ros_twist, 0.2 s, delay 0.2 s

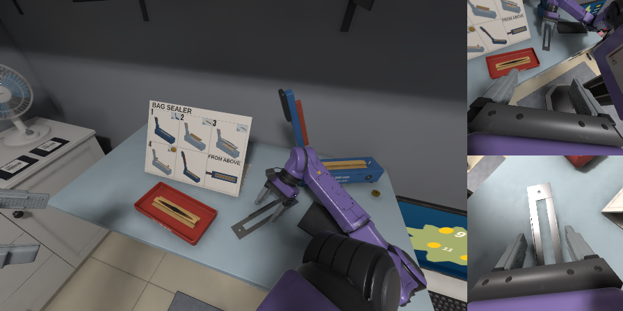R 309 -413 873, 12 58 -81, 98 -21 0, 70. L 449 47 1167, -22 -75 -62, -97 26 3, 94. Base. Camera 110 -60 1451, 54 -53 -65, -71 -71 0

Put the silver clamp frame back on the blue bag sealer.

right_twist: {linear: {x: 0.003, y: 0.002, z: -0.021}, angular: {x: 0.00, y: 0.00, z: 0.00}}
right_gripper: {position: 0.070}
left_twist: {linear: {x: 0.000, y: 0.000, z: 0.000}, angular: {x: 0.00, y: 0.00, z: 0.00}}
left_gripper: {position: 0.094}
cmd_vel: {linear: {x: 0.000, y: 0.000}, angular: {z: 0.00}}
